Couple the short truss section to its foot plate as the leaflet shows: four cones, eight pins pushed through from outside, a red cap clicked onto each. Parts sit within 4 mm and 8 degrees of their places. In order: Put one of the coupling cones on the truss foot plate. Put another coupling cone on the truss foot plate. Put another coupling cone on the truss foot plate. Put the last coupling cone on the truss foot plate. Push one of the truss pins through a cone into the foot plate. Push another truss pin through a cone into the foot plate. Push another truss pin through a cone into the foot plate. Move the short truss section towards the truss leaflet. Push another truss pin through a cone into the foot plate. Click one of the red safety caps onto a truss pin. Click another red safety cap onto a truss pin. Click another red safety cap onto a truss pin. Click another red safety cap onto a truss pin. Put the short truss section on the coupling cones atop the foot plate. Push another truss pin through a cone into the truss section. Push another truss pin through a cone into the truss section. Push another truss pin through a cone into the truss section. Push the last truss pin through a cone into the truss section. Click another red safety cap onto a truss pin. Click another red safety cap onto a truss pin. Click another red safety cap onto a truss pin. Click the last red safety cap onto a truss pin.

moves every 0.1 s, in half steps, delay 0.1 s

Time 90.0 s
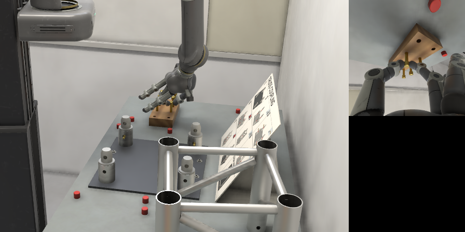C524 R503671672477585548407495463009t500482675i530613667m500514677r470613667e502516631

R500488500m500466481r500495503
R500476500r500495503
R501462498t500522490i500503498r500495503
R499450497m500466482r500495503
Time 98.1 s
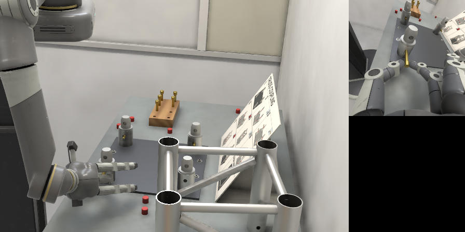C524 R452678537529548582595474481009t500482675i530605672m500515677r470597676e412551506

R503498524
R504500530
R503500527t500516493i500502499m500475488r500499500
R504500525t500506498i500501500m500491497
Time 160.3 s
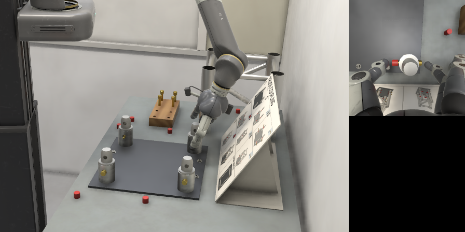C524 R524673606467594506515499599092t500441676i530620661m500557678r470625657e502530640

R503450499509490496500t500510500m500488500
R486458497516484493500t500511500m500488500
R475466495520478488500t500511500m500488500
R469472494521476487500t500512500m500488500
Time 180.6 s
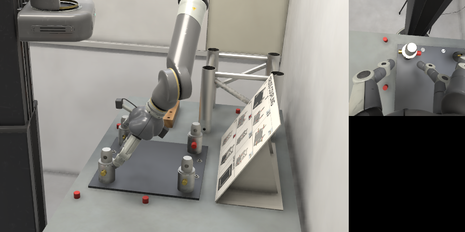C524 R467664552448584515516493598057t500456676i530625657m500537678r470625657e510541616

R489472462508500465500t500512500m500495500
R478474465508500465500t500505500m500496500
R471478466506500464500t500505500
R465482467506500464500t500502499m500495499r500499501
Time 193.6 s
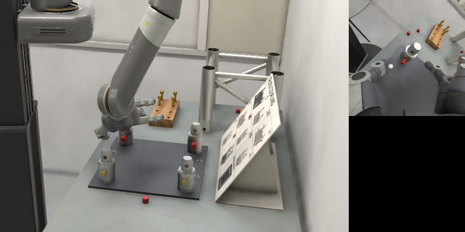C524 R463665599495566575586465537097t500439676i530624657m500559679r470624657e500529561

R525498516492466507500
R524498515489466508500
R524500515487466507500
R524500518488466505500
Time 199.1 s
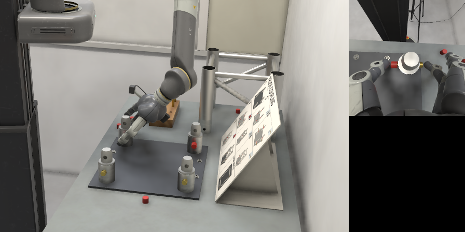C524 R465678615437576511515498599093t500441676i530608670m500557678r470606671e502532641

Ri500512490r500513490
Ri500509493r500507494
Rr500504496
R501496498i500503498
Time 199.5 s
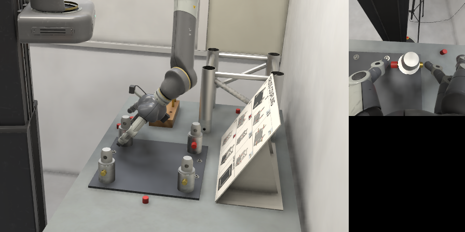C524 R465678615437576511515498599096t500439676i530623658m500558678r470622659e502532641

R510486499
R519476499t500504500m500495500r500501499
R531464497t500511500m500488500r500501499
R540454490501498498500t500511500m500488500
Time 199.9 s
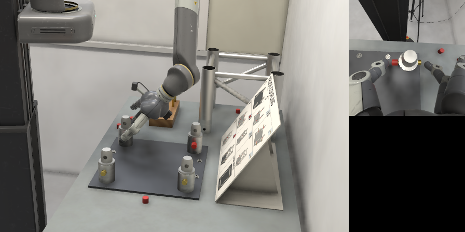C524 R467675614437577511516498599094t500440676i530625657m500557678r470624657e502530641

R538452477505492491500t500509500m500488500
R535456462509488487500t500510500m500488500
R532458447515484481500t500511500m500488500
R530460437517480477500t500511500m500488500
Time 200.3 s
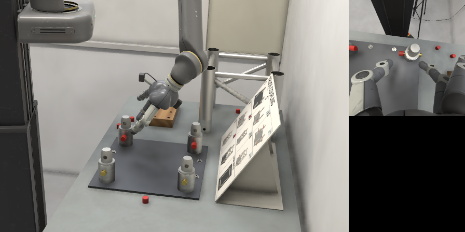C524 R476664608442581511508492599064t500453676i530625657m500540678r470624657e500519639

R529462434518478476500t500512500m500488500
R528462436518478476500t500513500m500495500
R525464438518478476500t500506500m500495500
R522468439518478476500t500506500e492448420
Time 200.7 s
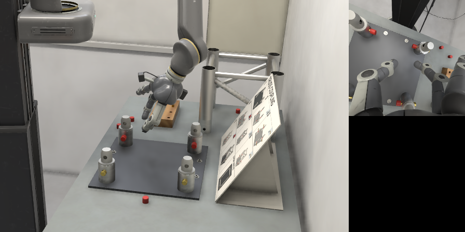C524 R483655594456589515489478597039t500467676i530624657m500529678r470625657e500507626

R520472443518480476500t500503499m500494499r500499501
R516474447518480476500t500509497i500497503m500487496r500496504
R513478452518478476500t500502500i500500499m500501500r500501500
R511484456518478476500i500501499m500504501r500501499
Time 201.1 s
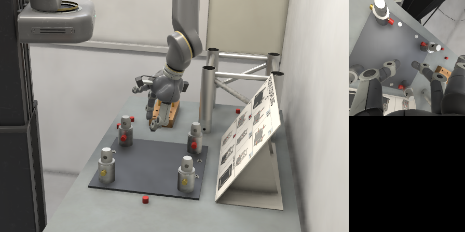C524 R487649582470593522468468589024t500473675i530623659m500520676r470623658e497496608

R507488458519480474500
R503490461519480474500
R501492462518478476500
R501494464518478476500
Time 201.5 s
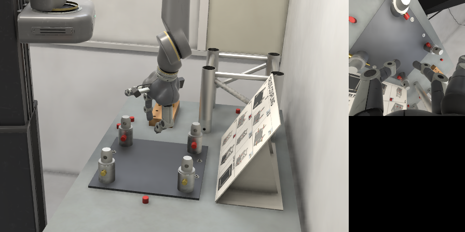C524 R489647573484593532448464577031t500471676i530625657m500526678r470624657e493491590

R501496464519480474500
R498498462519480474500
R497504460519480474500
R496512457521478475500
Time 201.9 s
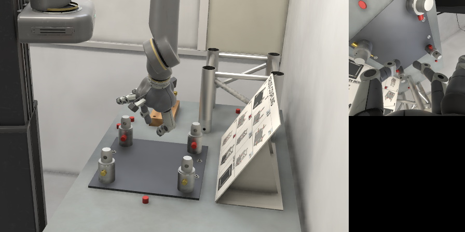C524 R489646565495590543429466562031t500471676i530625657m500526678r470624657e488491572

R495522451520478477500
R495530447518480476500
R493538442519480474500
R491548438519480474500
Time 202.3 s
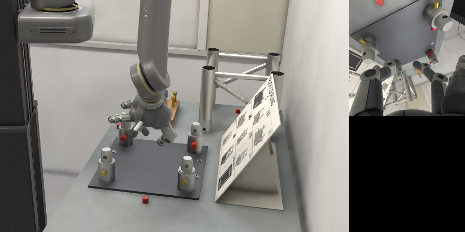C524 R489650556502584554416472546031t500471676i530625657m500526678r470624657e484500553

R488558434519480474500
R487564431519480474500
R488566430518480476500
R489566432517482477500
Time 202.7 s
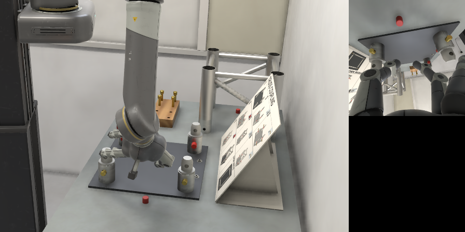C524 R486664539507572569404485525031t500471676i530625657m500526678r470624657e478521534

R491564445513486480500
R493558462508490486500
R498542483504496493500
R501526498
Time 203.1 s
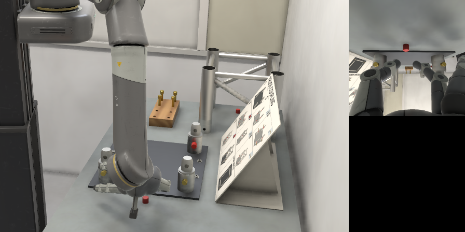C524 R484677529508564577401496514031t500471676i530625657m500526678r470624657e469544523

R502512501
hold
hold
hold
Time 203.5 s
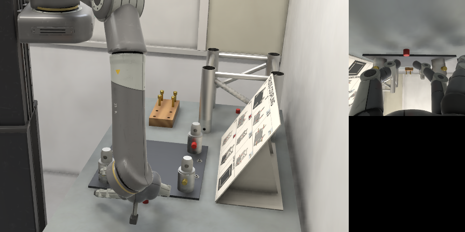C524 R485680529509564576401496514031t500471676i530625657m500526678r470624657e468549522

hold
R500510500
R500522500
R500526500
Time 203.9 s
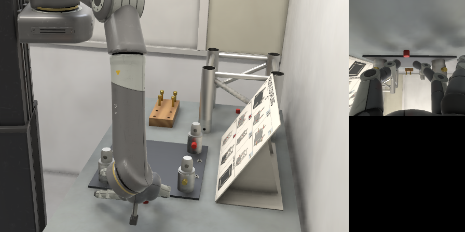C524 R485681529509564576401496514031t500471676i530625657m500526678r470624657e468549522

R499524502t500505500m500496500
R500520500m500495500
R500514500t500506500
R500506500t500506500m500495500
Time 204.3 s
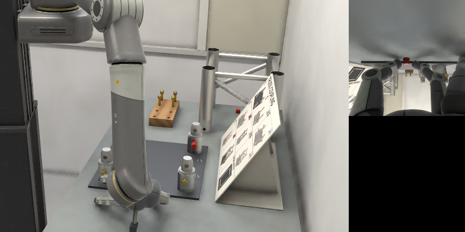C524 R485686529509564576401496514025t500474676i530625657m500523678r470624657e467555522

Rt500505500m500495500
Rt500502500m500499500
Rt500505498i500498502m500495498r500498502
Rt500509497i500494505m500491497r500494505
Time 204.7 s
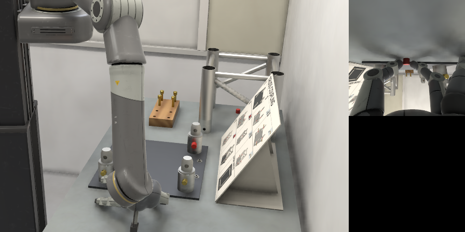C524 R485686529509564576401497515018t500477677i530625656m500518678r470624657e467555522

Rt500510497i500492507m500489496r500493506
R499496502r500492506
R499492502i500493506r500492506e496490495
R499492502i500492506r500492506
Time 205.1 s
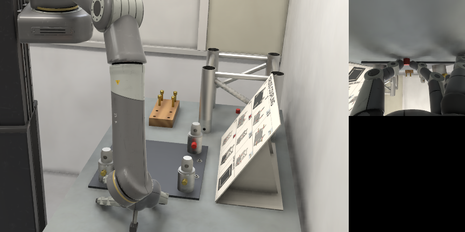C524 R485685529508564576401496514013t500480676i530620661m500516677r470616663e467555522

R500496500i500492506r500492505
Rt500505498i500492506m500494498r500492505
Rt500504499i500492505m500495499r500492505
Rt500505498i500494504m500493498r500492504
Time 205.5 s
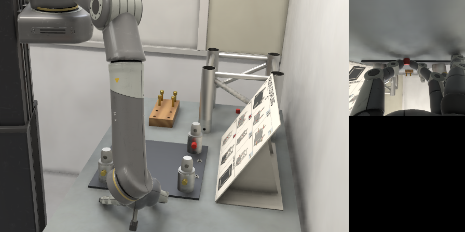C524 R485685529508564576401496515013t500480676i530613667m500517677r470607670e467553522

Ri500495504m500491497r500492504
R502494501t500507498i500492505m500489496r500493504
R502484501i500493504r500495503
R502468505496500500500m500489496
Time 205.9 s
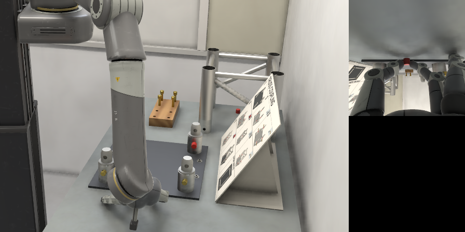C524 R485684529508564576401495514013t500480676i530607671m500517678r470598675e467553522

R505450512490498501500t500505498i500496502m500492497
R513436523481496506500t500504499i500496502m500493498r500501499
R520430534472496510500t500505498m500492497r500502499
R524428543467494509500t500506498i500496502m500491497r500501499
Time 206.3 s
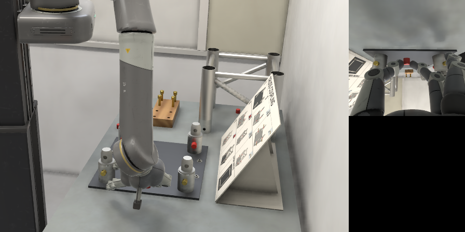C524 R487672532506572569401495514013t500480676i530601673m500517678r470596676e473537526

R523430545465494510500i500496502m500489496r500499500
R521434541464494512500t500507497m500488495
R522442539464494512500i500497501r500499501
R523450538466494511500
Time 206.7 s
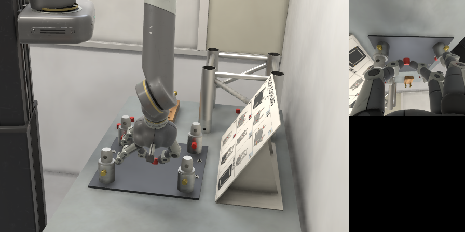C524 R491658541498589546401491512013t500480676i530597675m500516677r470595676e485510547

R521460537466494511500i500498501m500489496
R518468533464494512500
R519476528464496512500
R519484528465496510500e522482617
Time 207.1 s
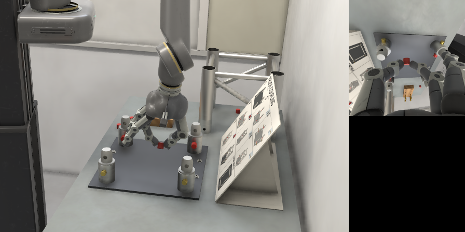C524 R495649548489597521402487511013t500480676i530595676m500516677r470595676e491495573

R517490528466494511500e520492614
R518494526466494511500e520508621
R520498525466496511500e521526632
R524506527466496511500e520544641
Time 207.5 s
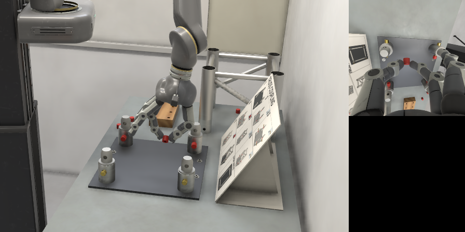C524 R499647553482598496402482512013t500480676i530595676m500516677r470595676e495492598

R532516529465496510500e517566651
R538528530464496512500e512590657
R545540534462494511500
R552552538462494511500
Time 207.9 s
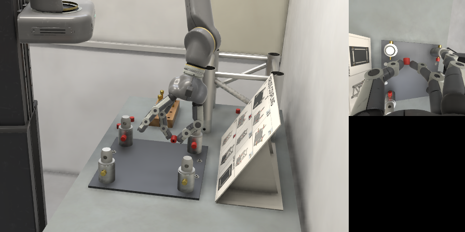C524 R505650558475593474403479514013t500480676i530595676m500516677r470595676e498505629

R554560539465494510500
R553564536467494509500t500506498i500499500m500490496r500499500
R541564525471496507500t500505499m500491497
R525564516477496505500t500504499i500501499m500493497r500501499
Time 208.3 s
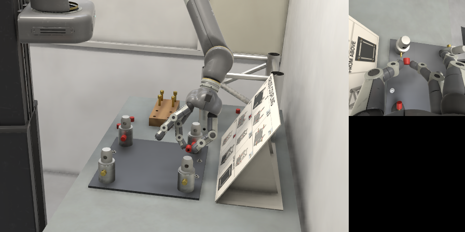C524 R517664567470579447405475517013t500480676i530594677m500516677r470594676e495535656

R505560503486498504500t500504499i500503499m500494498r500503499
R486554492495498502500t500503499i500506497m500495498r500506497
R482538488i500508496r500507496
R488520489i500507496r500507496
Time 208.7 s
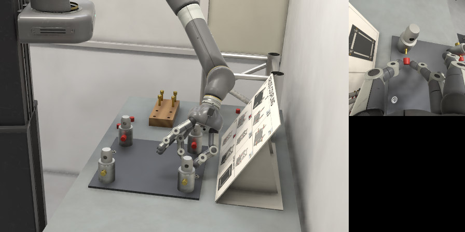C524 R517676567468573439405473518014t500480676i530598675m500517677r470598674e492555660

R493508492501500498500i500506497r500506497
Ri500504498
hold
Ri500502499r500502499
